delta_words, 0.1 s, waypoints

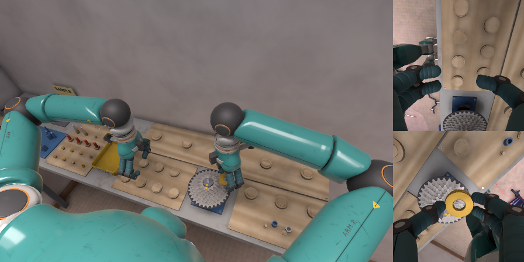R 25 587 341, -2 100 -1, 40 0 -92, 37, tips 0 -27 145, 12 26 146, -12 26 146. L -245 609 413, -2 100 0, 37 1 93, 45, tips 0 32 130, 12 -30 131, -12 -31 131. Base. Camera 749, -8 74 66, 99 10 0

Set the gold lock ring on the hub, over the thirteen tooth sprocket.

R left 46 down 3 away 16 tipaway 1 ccw 31 close 14t500506499i500495499m500495499 L right 0 tipright 1 open 1t500501500i500499500m500500500 B500500500
